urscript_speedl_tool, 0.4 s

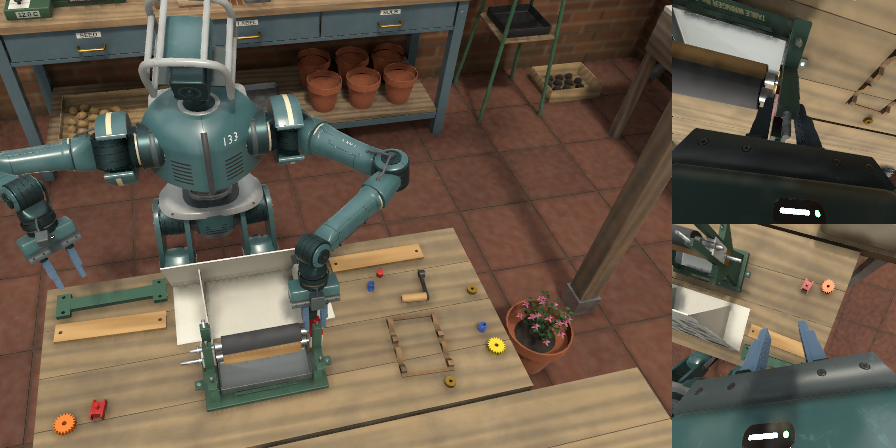R -525 1058 815, 30 91 -31, -73 1 -69, 40. L 8 1188 803, 5 97 -22, 97 1 24, 29. Base. Camera 1372, 4 73 69, 100 -5 0

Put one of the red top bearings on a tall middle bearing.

speedl(in_tool([0.000, 0.000, 0.000, 0.00, 0.00, 0.00]), a=5) # right
rq_move(163) # right
speedl(in_tool([0.000, 0.000, 0.001, -0.01, 0.01, 0.00]), a=5) # left
rq_move(152) # left
set_base([0.000, 0.000, 0.000])
